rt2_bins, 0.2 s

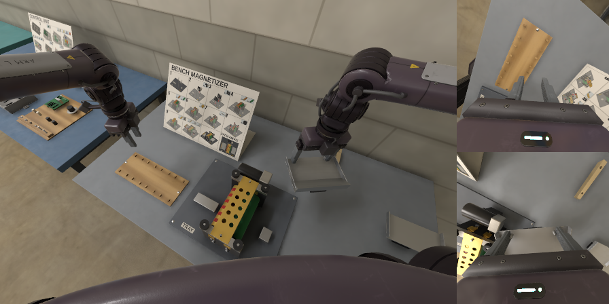R 419 -301 1032, 1 0 -100, -4 -100 0, 95. L 589 267 1003, 0 0 -100, 98 -19 0, 36. Base. Camera 130 -10 1508, 58 -7 -81, -12 -99 0

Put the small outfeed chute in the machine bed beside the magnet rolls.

0 128 165 135 127 128 145 57 128 128 128 128 128 128 171 128 128 128
